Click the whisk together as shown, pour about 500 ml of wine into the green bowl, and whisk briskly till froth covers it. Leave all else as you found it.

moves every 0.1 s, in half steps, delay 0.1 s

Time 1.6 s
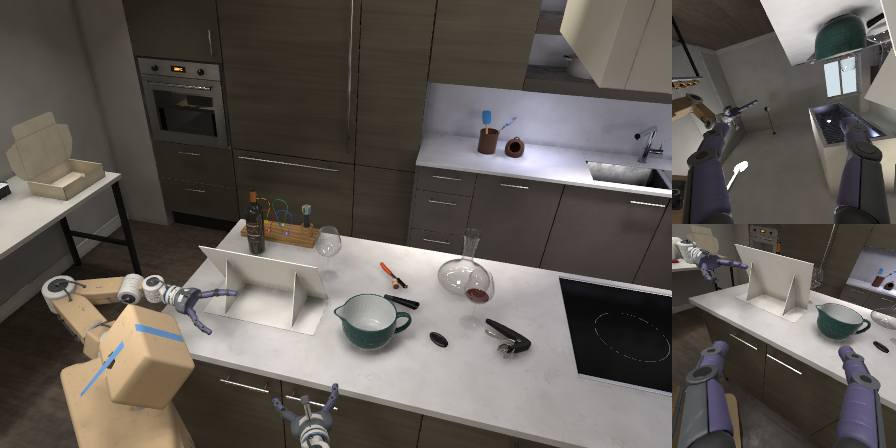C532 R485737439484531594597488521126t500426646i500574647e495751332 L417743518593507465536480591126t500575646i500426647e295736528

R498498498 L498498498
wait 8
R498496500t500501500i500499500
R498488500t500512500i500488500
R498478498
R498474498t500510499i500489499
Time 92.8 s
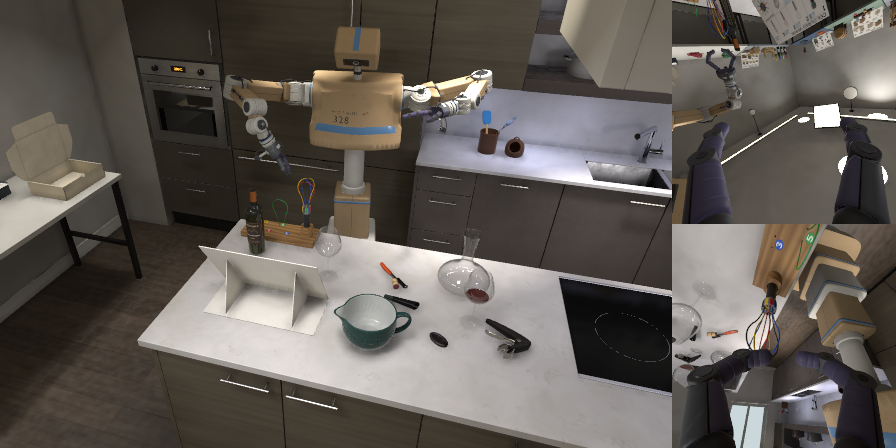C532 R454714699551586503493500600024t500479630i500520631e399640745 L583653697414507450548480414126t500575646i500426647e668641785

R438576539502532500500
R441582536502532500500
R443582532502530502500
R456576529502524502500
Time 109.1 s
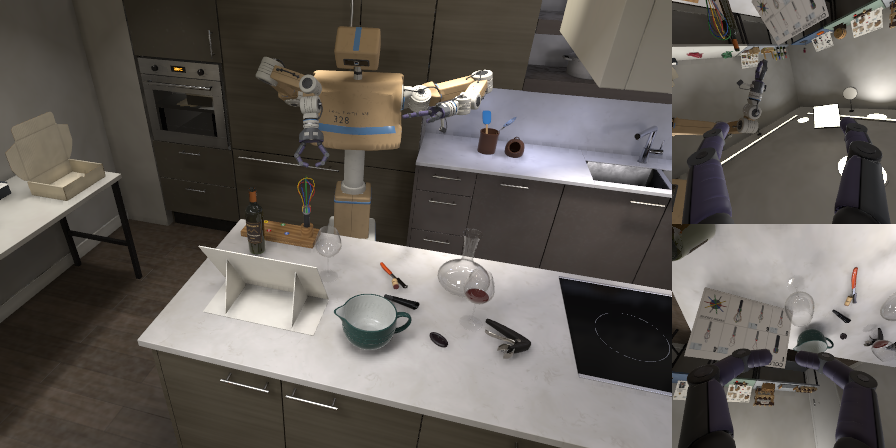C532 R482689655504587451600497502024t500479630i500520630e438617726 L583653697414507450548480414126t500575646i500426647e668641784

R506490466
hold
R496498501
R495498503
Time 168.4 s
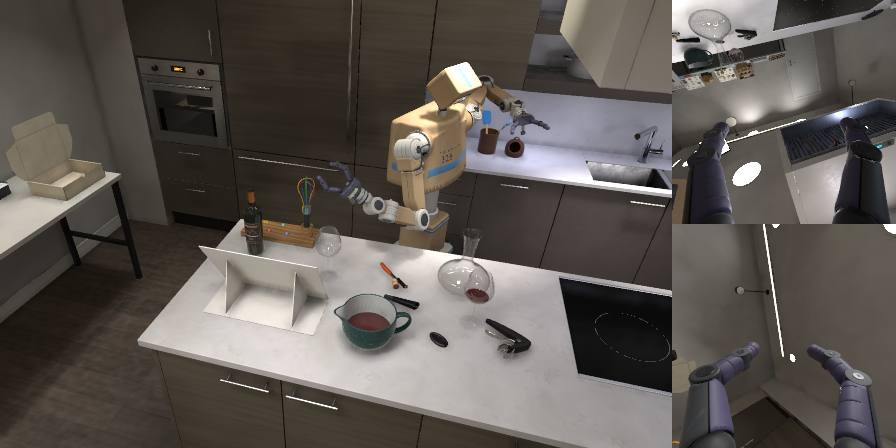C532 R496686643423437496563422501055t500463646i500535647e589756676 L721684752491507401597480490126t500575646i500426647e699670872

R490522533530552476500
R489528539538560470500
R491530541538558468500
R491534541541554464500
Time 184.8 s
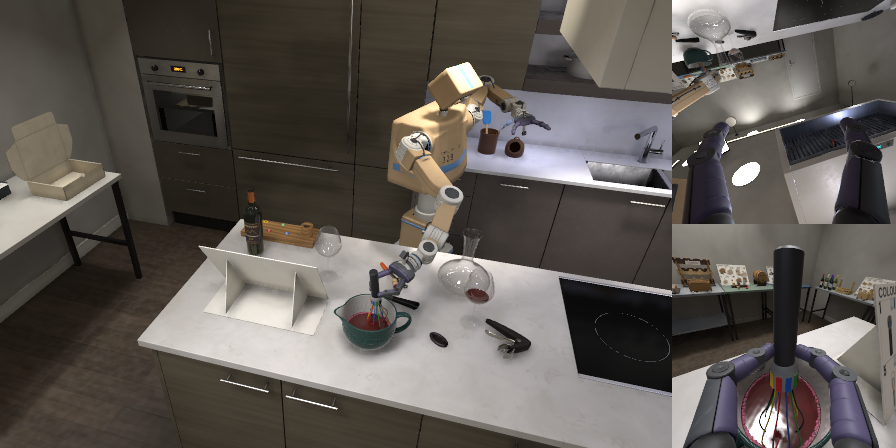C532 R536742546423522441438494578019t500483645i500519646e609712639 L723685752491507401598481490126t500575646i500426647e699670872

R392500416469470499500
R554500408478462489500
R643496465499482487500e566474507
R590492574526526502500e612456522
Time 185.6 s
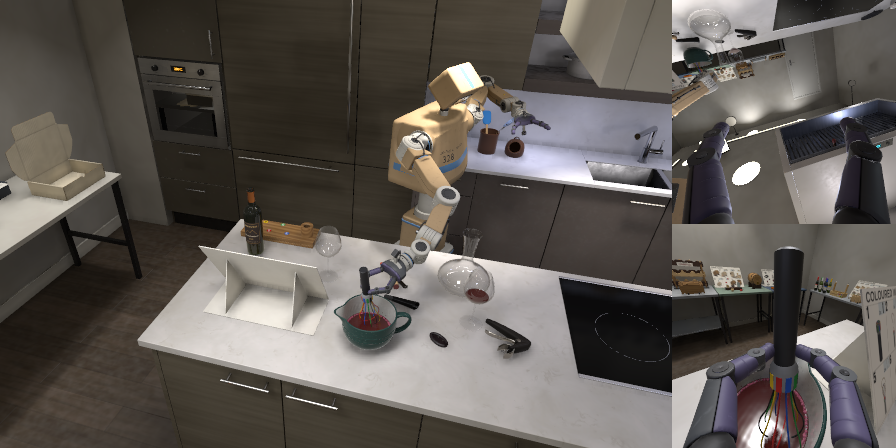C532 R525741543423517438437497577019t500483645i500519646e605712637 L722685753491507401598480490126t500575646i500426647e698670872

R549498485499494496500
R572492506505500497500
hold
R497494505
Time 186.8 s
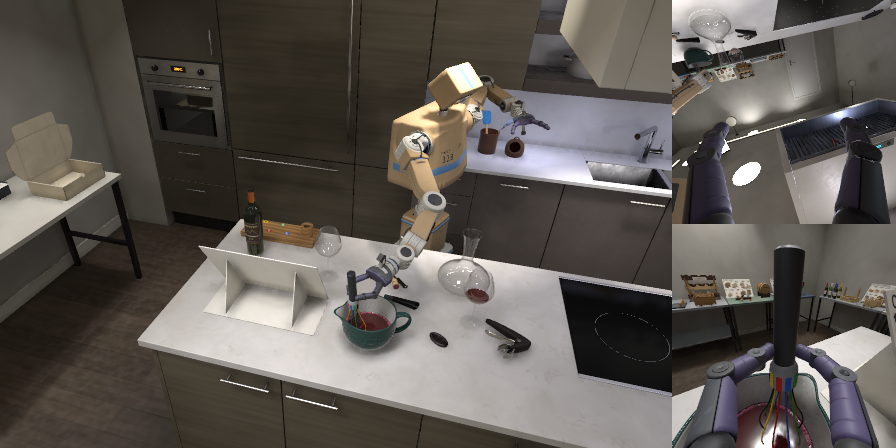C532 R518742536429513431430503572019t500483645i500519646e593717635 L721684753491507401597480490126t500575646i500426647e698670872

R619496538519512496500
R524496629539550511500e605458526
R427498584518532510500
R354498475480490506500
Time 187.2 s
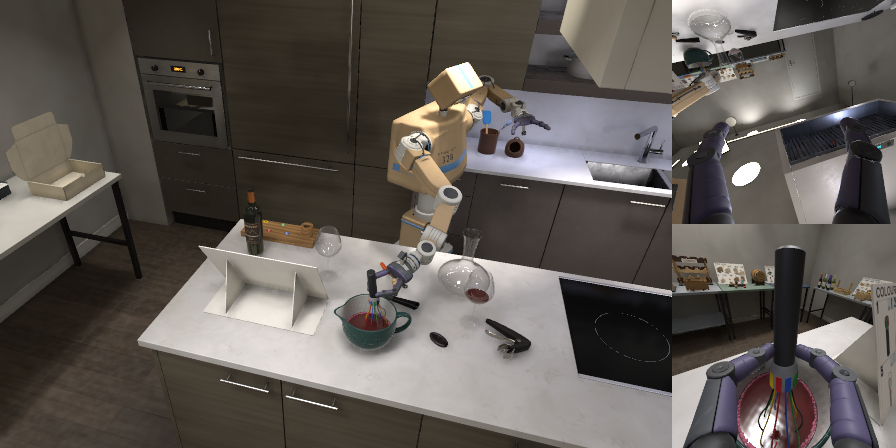C532 R534742546422522442439493579019t500483645i500519646e608712638 L722685752491507401598481490126t500575646i500426647e699670872

R407498413468466497500
R572498408479460485500
R647496474503486488500
R581492586530532505500
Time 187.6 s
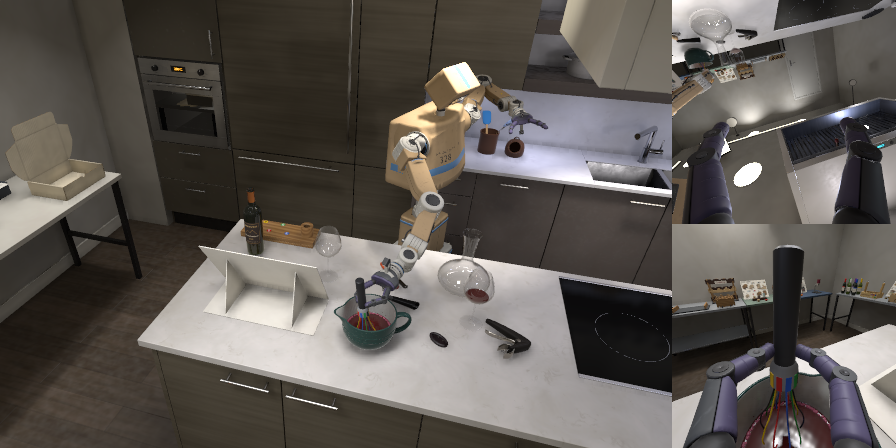C532 R531743530436516424425508565019t500483645i500519646e593716634 L719684752491507401597480490126t500575646i500426647e698670872

R480492625534548514500
R388496540502516509500
R347498444472480504500
R468500406471462493500
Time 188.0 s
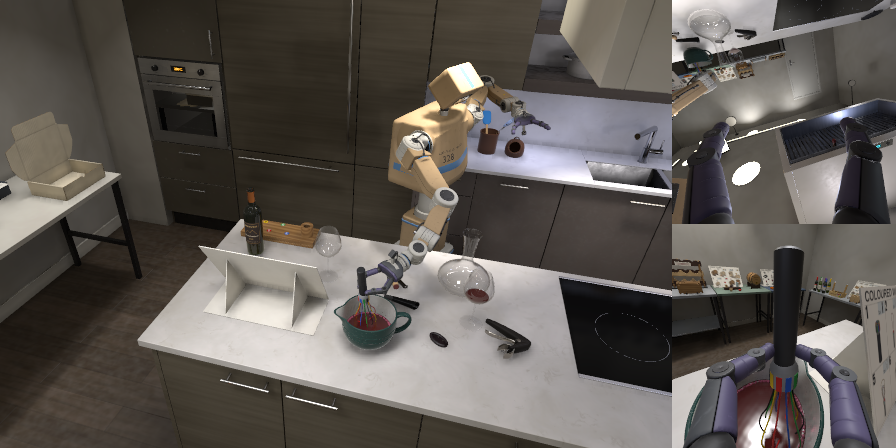C532 R523742543424517438437497577019t500483645i500519646e603714637 L722685753491507401598480490126t500575646i500426647e698670872

R626498424487466485500
R633494518514504493500t500531483i500453467e601462515
R544492621537546509500e614452524
R438496599524538512500
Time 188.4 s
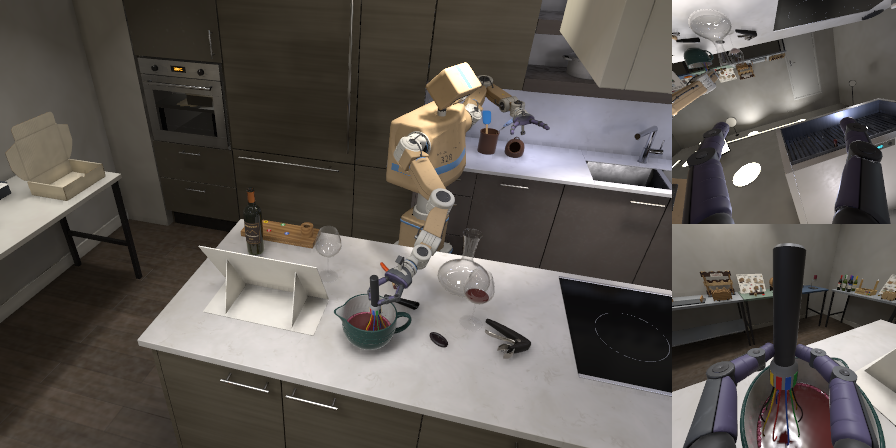C532 R537743537429520432431501572019t500483645i500519646e602714636 L722685752491507401598481490126t500575646i500426647e699670872

R360498493488498508500
R379500421469470499500
R536500406476460488500
R642496455495478487500
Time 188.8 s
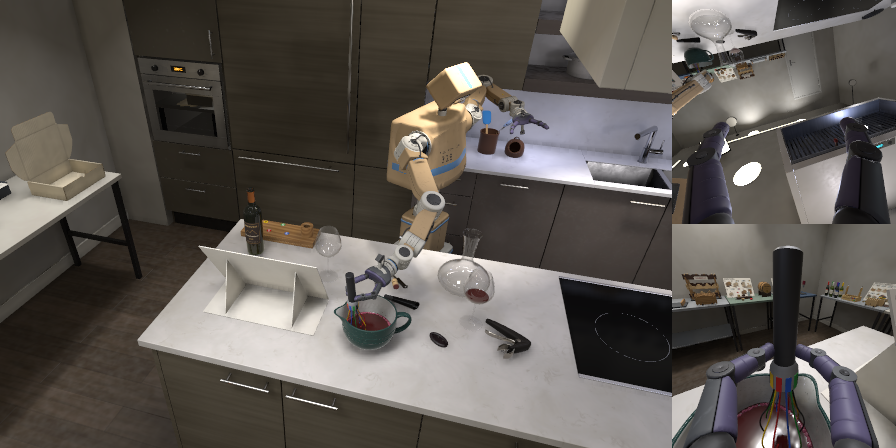C532 R519743535430514430429504571019t500483645i500519646e593716634 L720684752491507401597480490126t500575646i500426647e698670872

R598492564522522501500
R503496630536550512500
R404496562510524510500
R342498454476484505500
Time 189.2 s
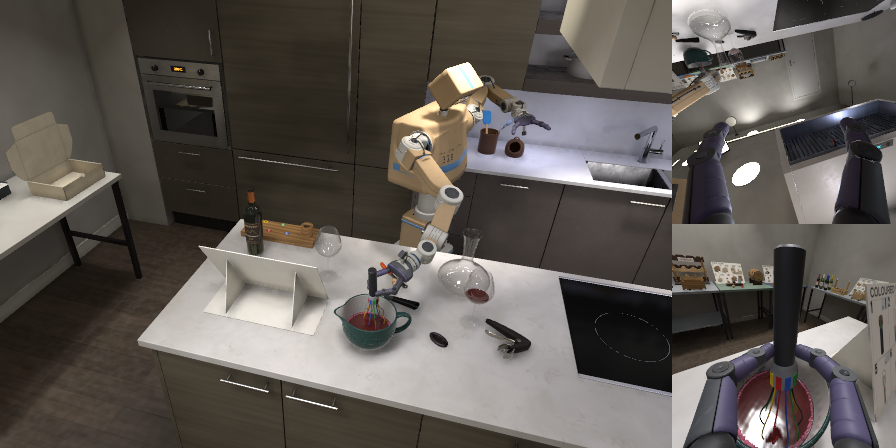C532 R534742546422522442439493579019t500483645i500519646e609712638 L723685752491507401598481490126t500575646i500426647e699670872

R435498409470466495500
R600498414483462484500
R642494498508494492500e591468513
R560494606534540506500
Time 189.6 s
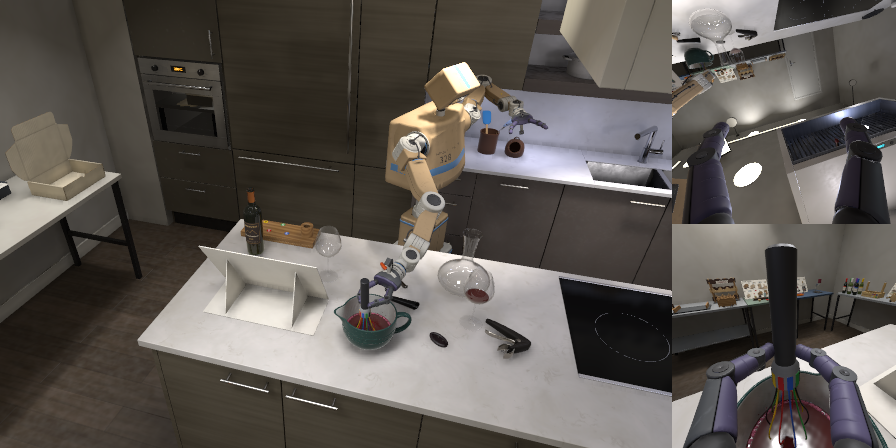C532 R533743530437516424424507565019t500483645i500519646e594716635 L720684752491507401597480490126t500575646i500426647e698670872

R457494615530546513500
R372496520496508509500
R358500432471474502500
R499500405474462490500
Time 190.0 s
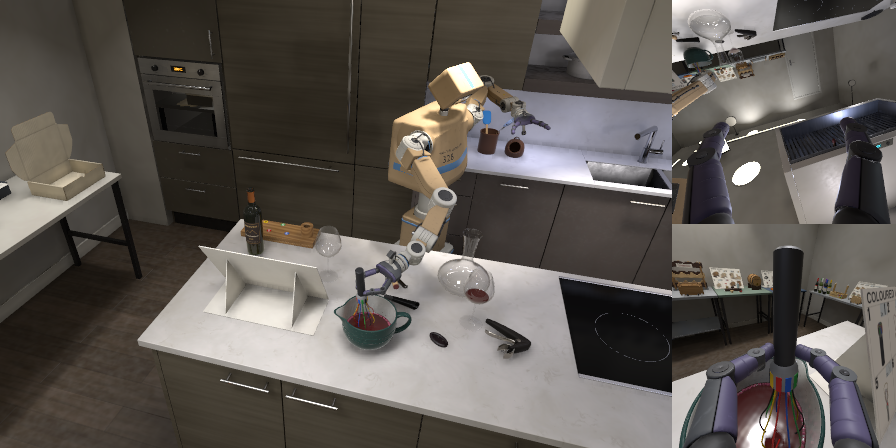C532 R521742542424516437436498577019t500483645i500519646e602714636 L722685753491507401598480490126t500575646i500426647e698670872

R637498439491470486500
R623494538517510496500
R526494629539550511500
R422496581516532512500e506492499
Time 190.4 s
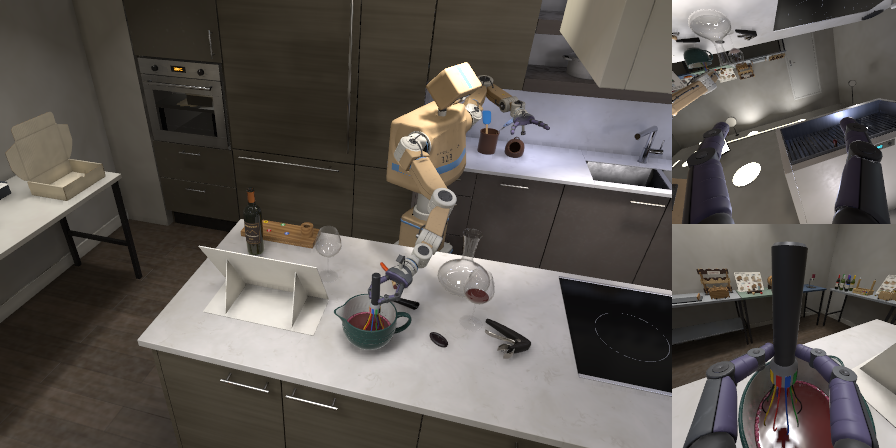C532 R537743539428521433432499573019t500483645i500519646e603713637 L722685752491507401598481490126t500575646i500426647e699670872

R348498475482492506500
R403498414468468497500
R570498409478462487500
R645496476503486488500
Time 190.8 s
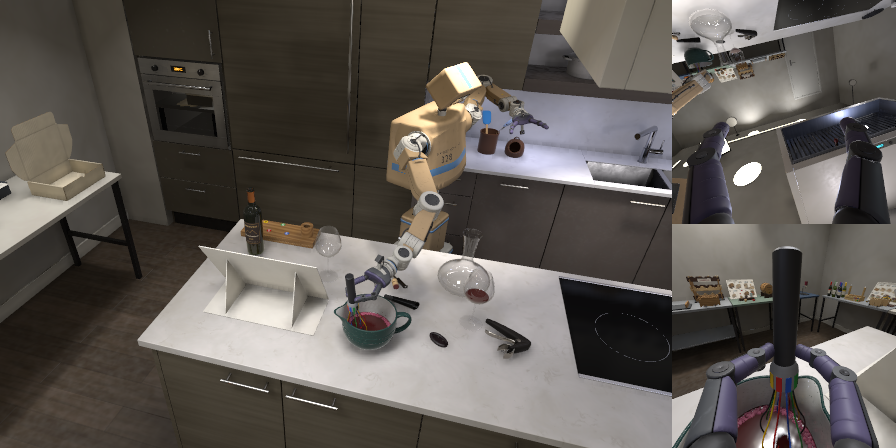C532 R520743534431514429428505570019t500483645i500519646e592716634 L719684752491507401597480490126t500575646i500426647e698670872

R579492586530530503500
R478492624532548513500
R385496535500516510500
R365498444474482504500
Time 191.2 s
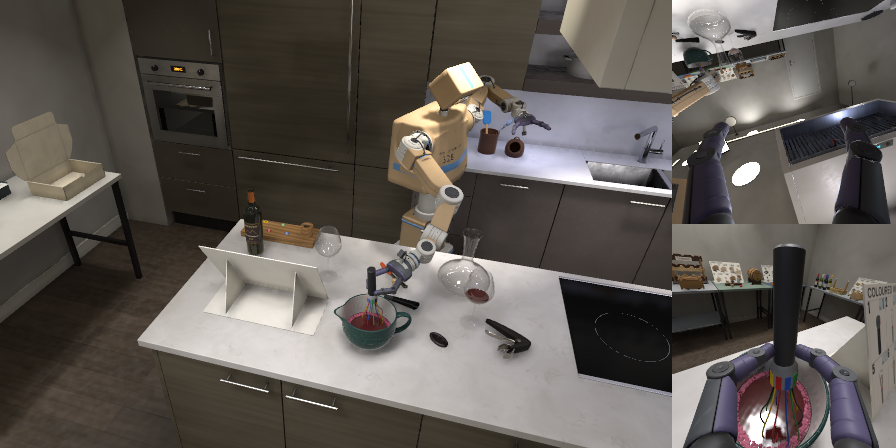C532 R532742546422521442439494579019t500483645i500519646e608711638 L723685753491507401598481490126t500575646i500426647e699670872

R458498449484484498500
R558496491501498496500
R568490507505502497500
R529492509
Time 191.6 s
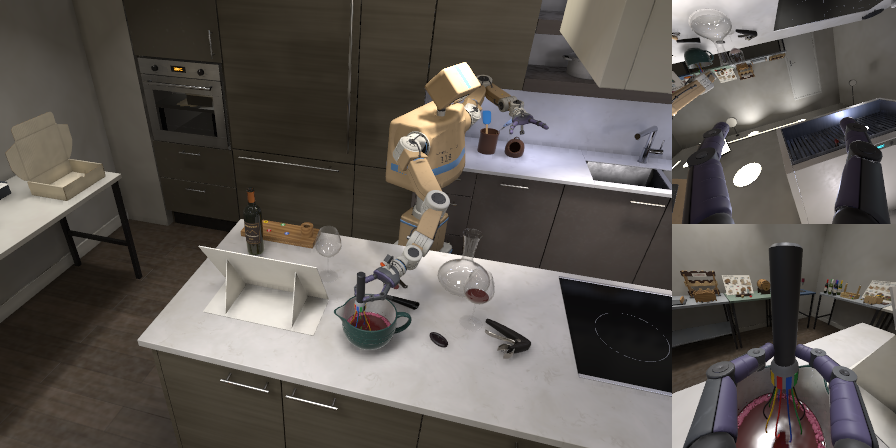C532 R528743537427517434433501574019t500483645i500519646e598715635 L720684752491507401597480490126t500575646i500426647e699670872

R495496505
R489498502500500500500
R502498511502502500500
R529496542510510502500
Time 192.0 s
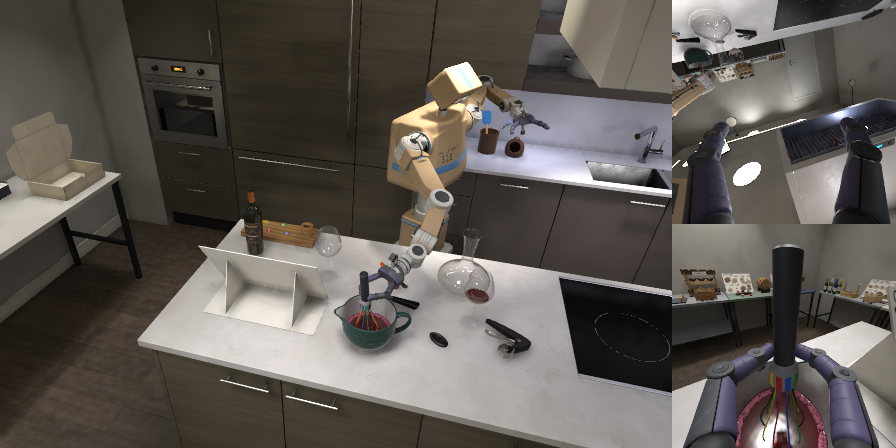C532 R529742538426518435434500575019t500483645i500519646e600714636 L721684752491507401597480490126t500575646i500426647e698670872

R550492540510506500500
R550492460489476493500
R505496409474460490500
R396500472485490503500e411522476
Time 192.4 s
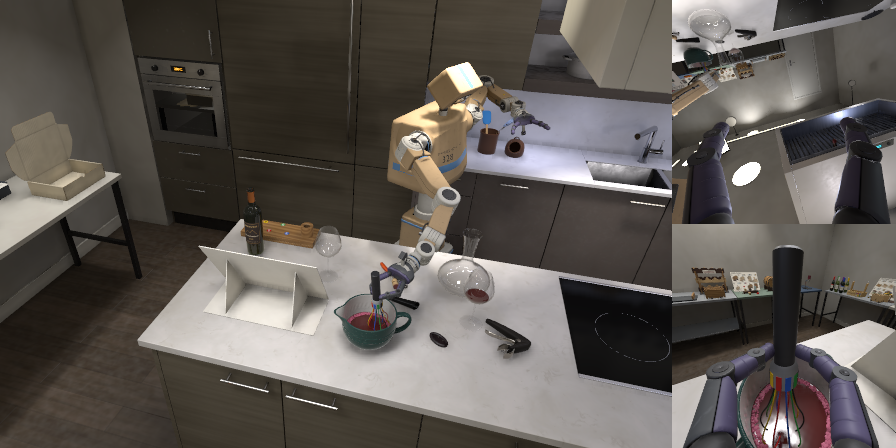C532 R538742536433517428427503569019t500483645i500519646e606713638 L722685753491507401598481490126t500575646i500426647e699670872

R359500558505524513500
R493498603525538508500
R624496584529528498500
R619488480500488492500
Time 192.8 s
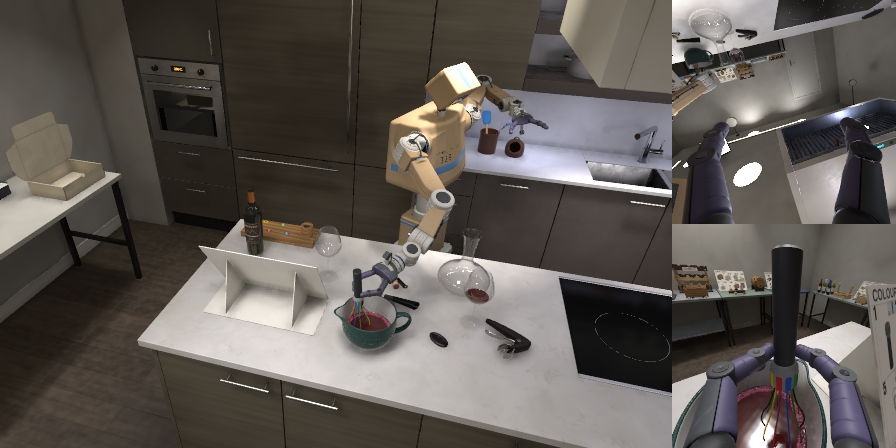C532 R529743546423520439437495578019t500483645i500519646e603715637 L720684752491507401597480490126t500575646i500426647e698670872

R545494383470454487500
R429502416474470496500
R335502513496510509500
R410498586516534512500
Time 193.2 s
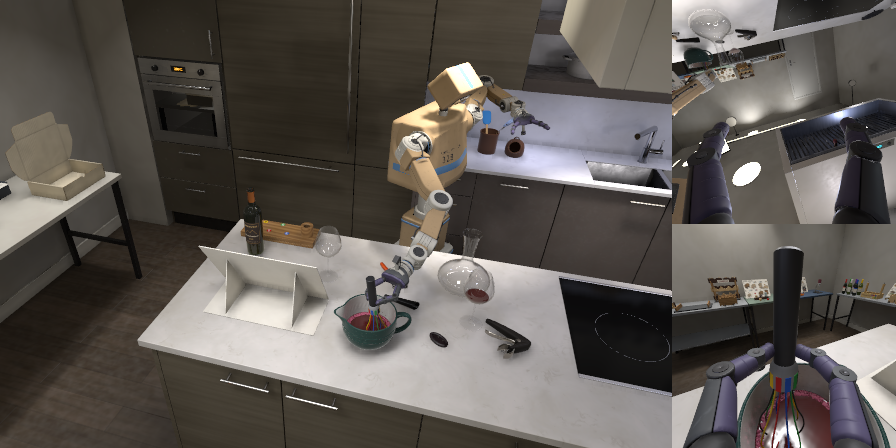C532 R529742533434514426426505567019t500483645i500519646e599715636 L721684752491507401597480490126t500575646i500426647e698670872

R586496610533538501500e632454534
R642490535516508493500e601456525
R584492421484466488500e483496492
R487502380469456491500
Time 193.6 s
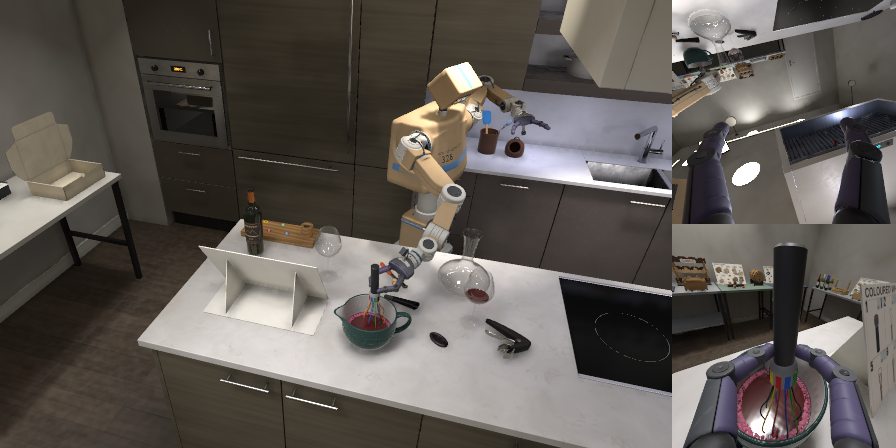C532 R539741544426521437435497576019t500483645i500519646e612711640 L723685753491507401598481490126t500575646i500426647e699670872

R378504460483488502500
R356500555505522513500
R501492603525536508500
R633492582527526498500
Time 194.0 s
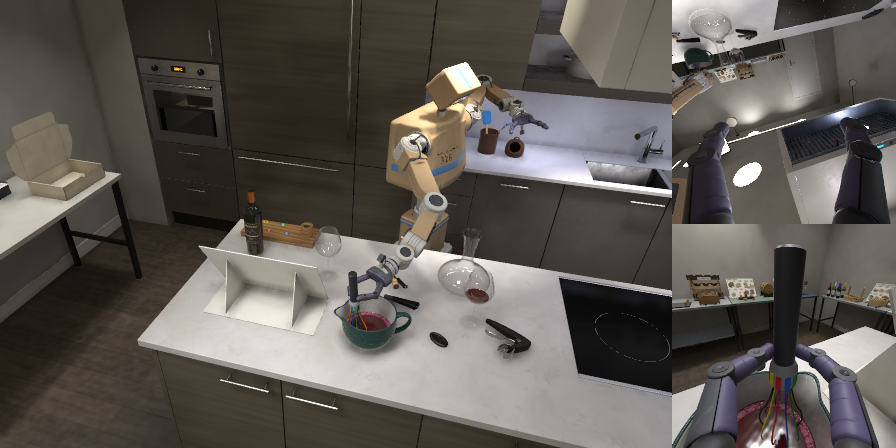C532 R519743541426515434433499575019t500483645i500519646e596717635 L719684752491507401597480490126t500575646i500426647e698670872

R625492482500488490500
R541496382472454487500
R428502414474470496500
R337502514493510511500e412522480
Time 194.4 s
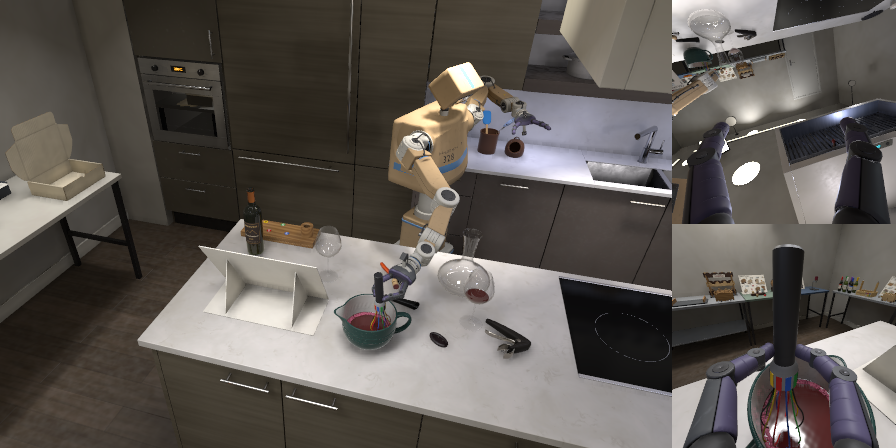C532 R538742533436516425425506566019t500483645i500519646e604714637 L722685753491507401598481490126t500575646i500426647e699670872

R417496586516534512500
R590494607533536501500
R646490536516508493500
R584492421484468488500
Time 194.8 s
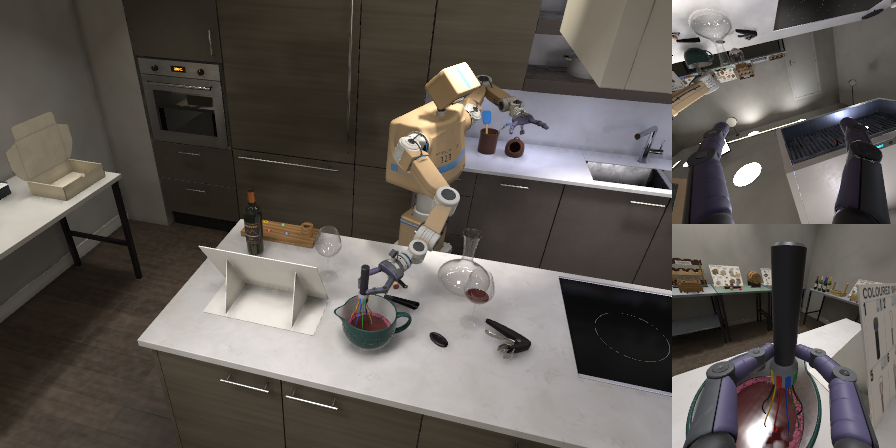C532 R534742548423522441438494578019t500483645i500519646e608713638 L721684752491507401597480490126t500575646i500426647e698670872

R487500380469456491500
R377502462483488502500
R356500553506522512500
R499494604525538508500
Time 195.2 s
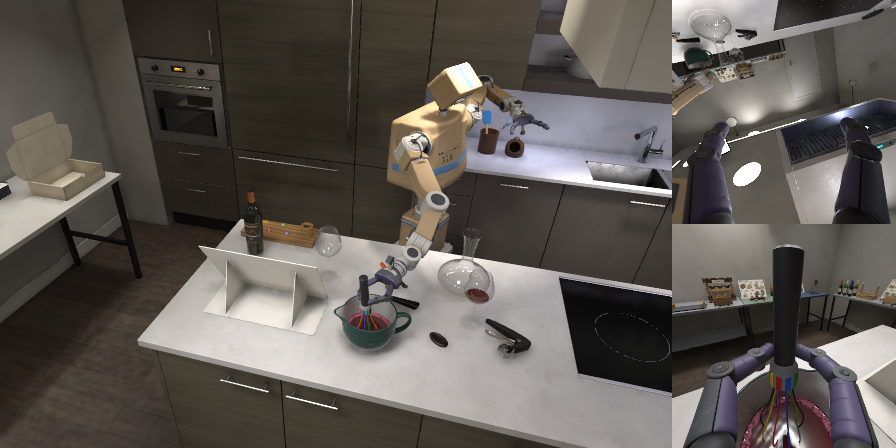C532 R523742536431514429429504570019t500483645i500519646e596716635 L720684752491507401597480490126t500575646i500426647e698670872

R635492580527526498500
R627492482502488492500
R542496380472454487500
R429502414474470496500
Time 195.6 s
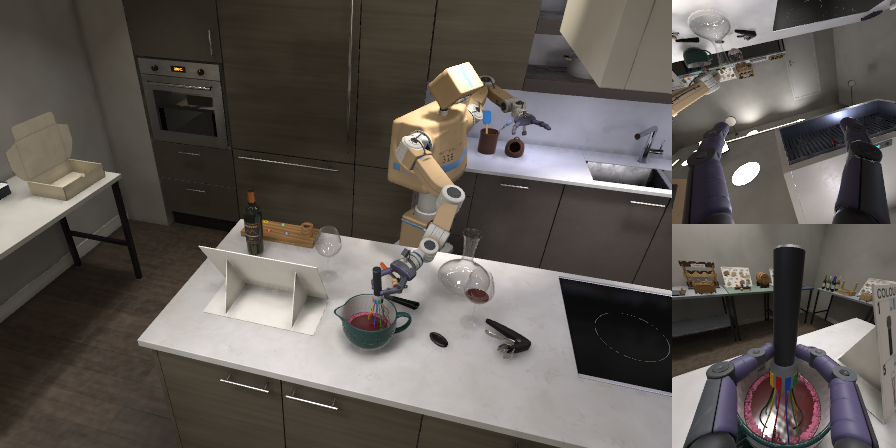C532 R540741540429519432431500572019t500483645i500519646e611712640 L723685753491507401598481490126t500575646i500426647e699670872

R337502512494508509500e412522480
R419498586516532512500e523492505
R586494610532538503500
R646490536516508493500
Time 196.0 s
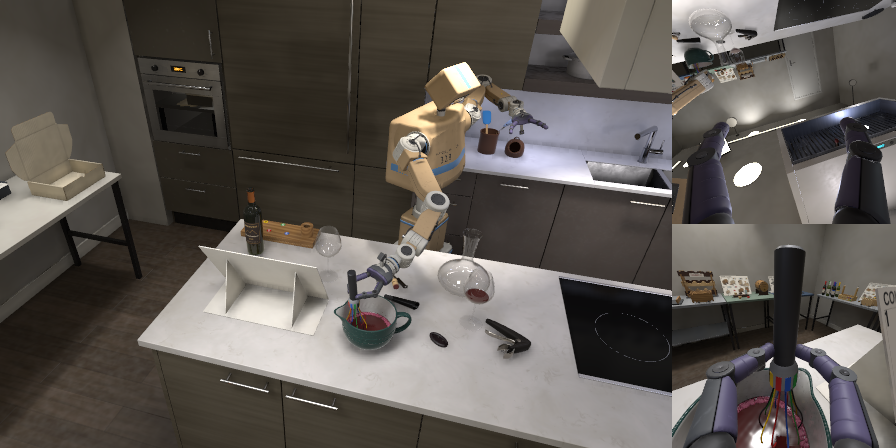C532 R523743544424517437436497577019t500483645i500519646e598716636 L719684752491507401597480490126t500575646i500426647e698670872

R584492419482466488500
R489502378470456489500
R378504458483488502500
R358500556505522513500
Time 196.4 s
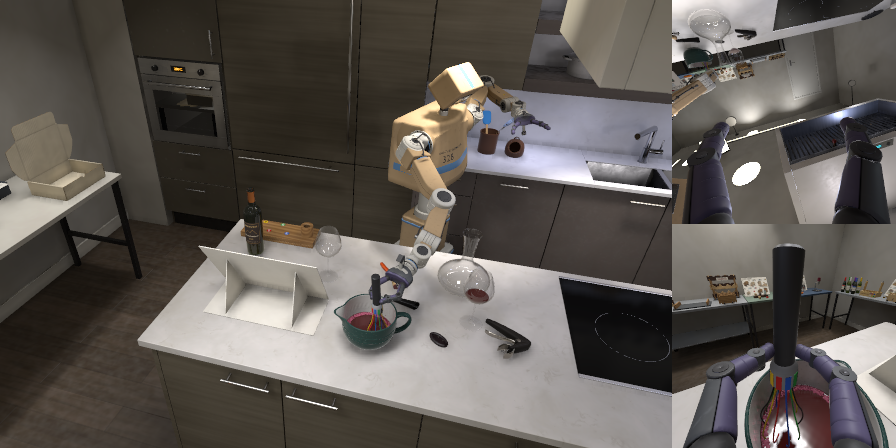C532 R534742532435515425425506566019t500483645i500518646e601714636 L721684752491507401597480490126t500575646i500426647e698670872

R499494604525538508500
R634492580527526498500
R618492470498484491500
R538496390474458490500
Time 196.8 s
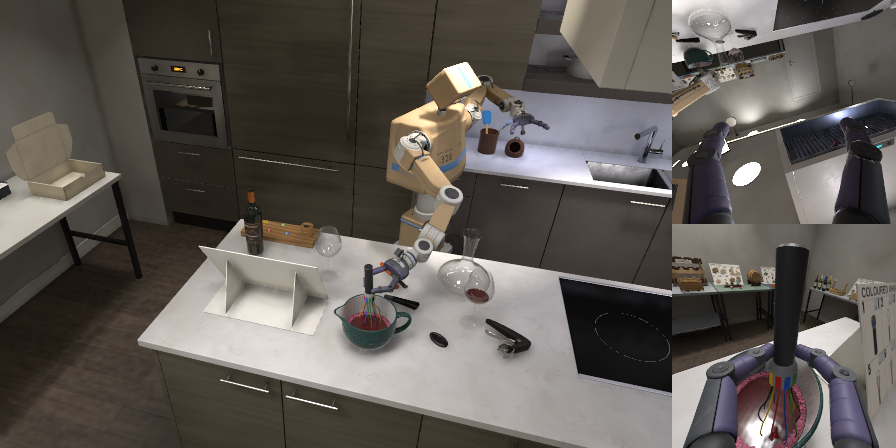C532 R537742546424521439437495577019t500483645i500519646e610713640 L722685753491507401598481490126t500575646i500426647e699670872

R464502442486482497500
R445500524505514505500e495496495
R470494542507516506500
hold
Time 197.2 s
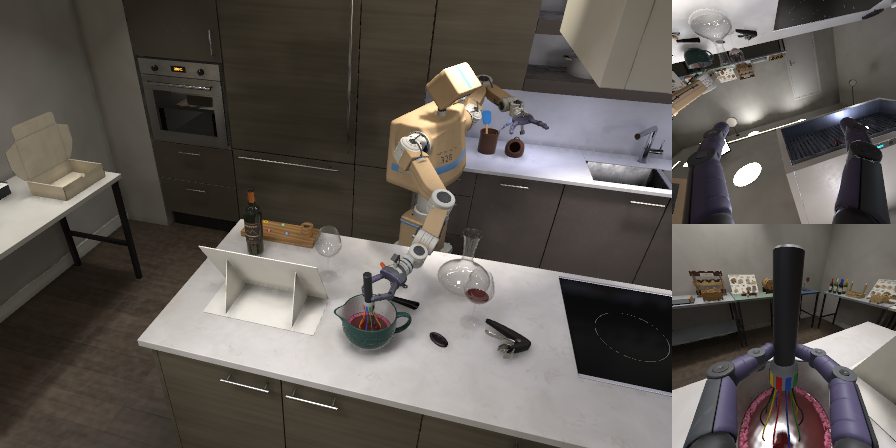C532 R530742539428517433432500574019t500483645i500519646e603714637 L720684752491507401597480490126t500575646i500426647e698670872

R505494505500502500500
R500496502
hold
R501498506502502500500
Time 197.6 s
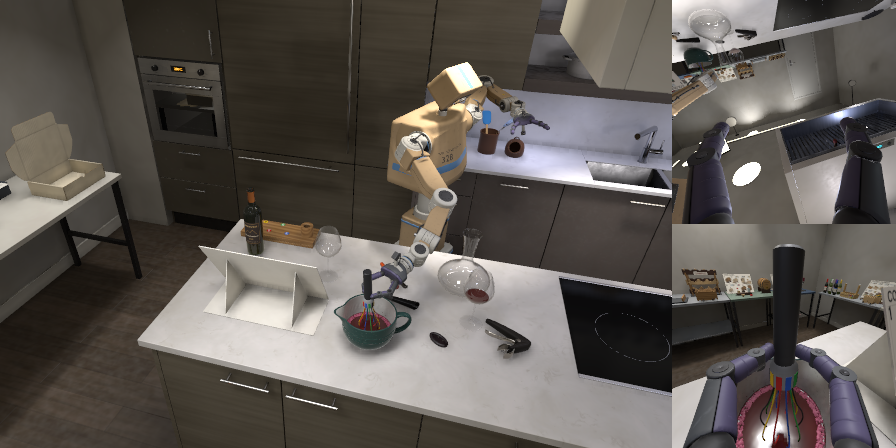C532 R531742540427517434433500574019t500483645i500519646e604714637 L721684752491507401597480490126t500575646i500426647e699670872

R514496530510510500500
R530496529510510500500
R544496459491480494500
R524498403474458488500
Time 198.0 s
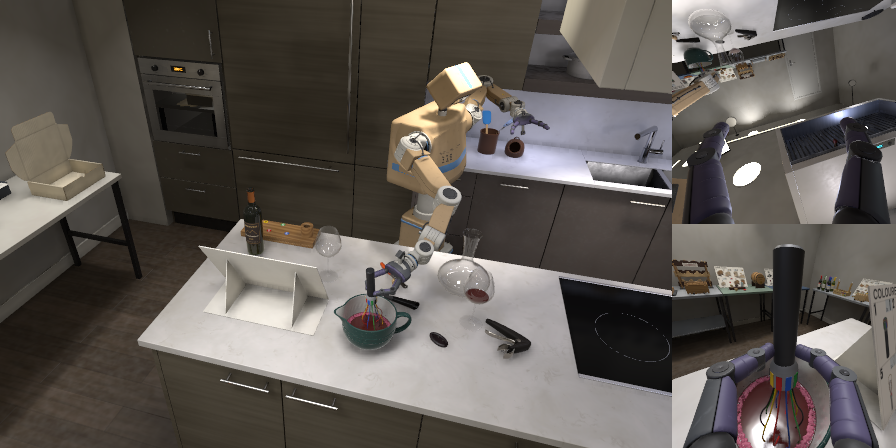C532 R536742542425520437435497576019t500483645i500519646e608712638 L721684752491507401597480490126t500575646i500426647e698670872

R416498454482482500500
R348498537499516512500
R460498595522536509500
R607496598533534499500
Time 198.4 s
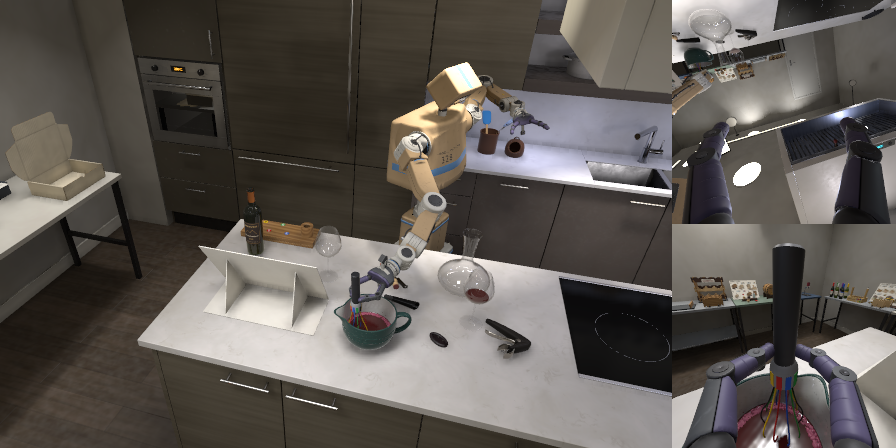C532 R519743539427514433432500574019t500483645i500519646e594717635 L720684752491507401597480490126t500575646i500426647e698670872

R631490503506496491500e574466517
R569492389472456487500e445508479
R446500405470466495500e392530469
R334502501490502508500
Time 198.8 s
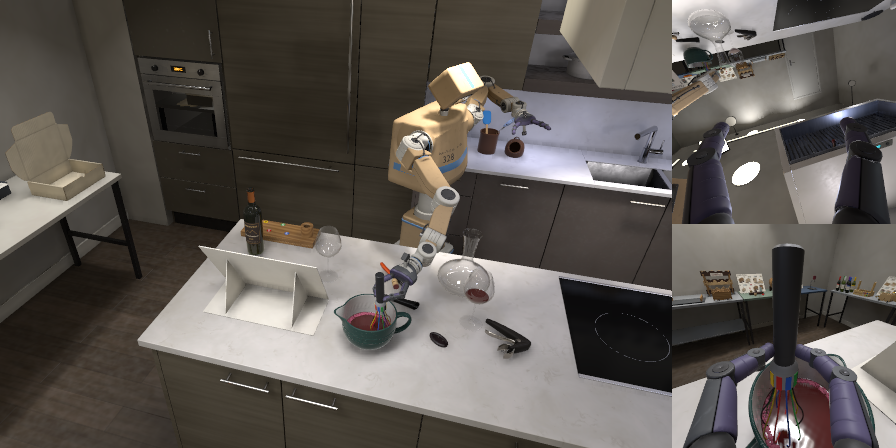C532 R539741533435516426426505567019t500483645i500518646e605713637 L723685753491507401598481490126t500575646i500426647e699670872

R398498577514530511500
R565496611534540504500
R641490547519514496500
R601492427484468488500
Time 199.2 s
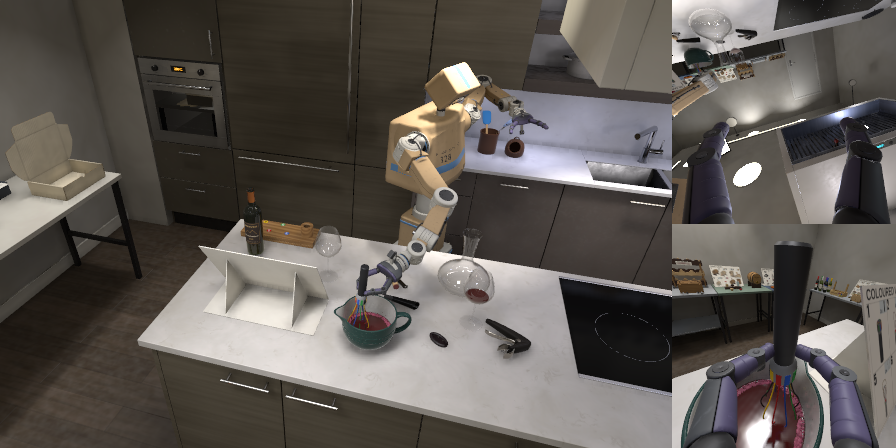C532 R532743547422522441438494579019t500483645i500518646e606713638 L721684752491507401597480490126t500575646i500426647e698670872

R498498383468456488500
R371502462483488502500
R351500548504520511500
R497496602525538508500
